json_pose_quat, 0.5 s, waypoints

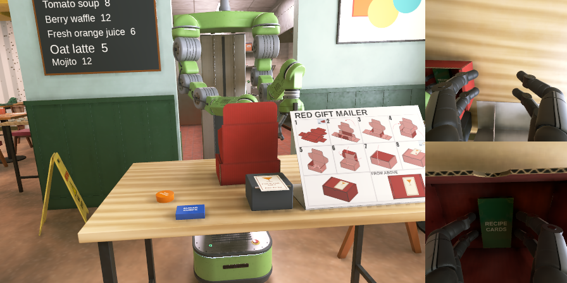R 516 11 19, 0 0 -100, -2 100 0, 70, tips 18 -43 146, 18 43 147, -18 42 147, -18 -43 147. L 445 205 140, 1 -1 -100, -2 100 -1, 67, tips 18 44 147, 18 -40 147, -18 -40 147, -18 40 147. Base. Camera 1499 -174 368, -97 6 -22, 7 100 -4
{"right": {"position": [0.516, 0.011, 0.019], "rotation": [0.000, 0.011, -1.000, 0.002], "gripper": 0.070, "thumb": [0.018, -0.043, 0.146], "index": [0.018, 0.043, 0.147], "middle": [-0.018, 0.042, 0.147], "ring": [-0.018, -0.043, 0.147]}, "left": {"position": [0.445, 0.205, 0.140], "rotation": [0.005, -0.010, 1.000, -0.005], "gripper": 0.067, "thumb": [0.018, 0.044, 0.147], "index": [0.018, -0.040, 0.147], "middle": [-0.018, -0.040, 0.147], "ring": [-0.018, 0.040, 0.147]}, "base": [0.000, 0.000, 0.000]}

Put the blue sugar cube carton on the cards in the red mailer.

{"right": {"position": [0.510, 0.010, 0.062], "gripper": 0.075, "thumb": [0.018, -0.047, 0.146], "index": [0.018, 0.047, 0.147], "middle": [-0.018, 0.047, 0.147], "ring": [-0.018, -0.047, 0.147]}, "left": {"position": [0.446, 0.210, 0.141], "thumb": [0.018, 0.041, 0.147], "index": [0.018, -0.041, 0.147], "middle": [-0.018, -0.041, 0.147], "ring": [-0.018, 0.041, 0.147]}}
